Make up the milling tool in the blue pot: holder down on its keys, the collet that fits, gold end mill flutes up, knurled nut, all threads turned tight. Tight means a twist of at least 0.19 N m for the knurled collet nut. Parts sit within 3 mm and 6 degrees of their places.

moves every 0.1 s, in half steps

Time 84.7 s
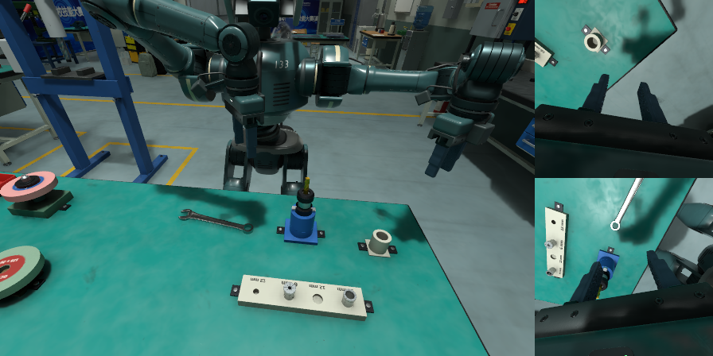C535 R486567374500600501457499590066e419496403 L594573360500600500590500545044e627541423

done
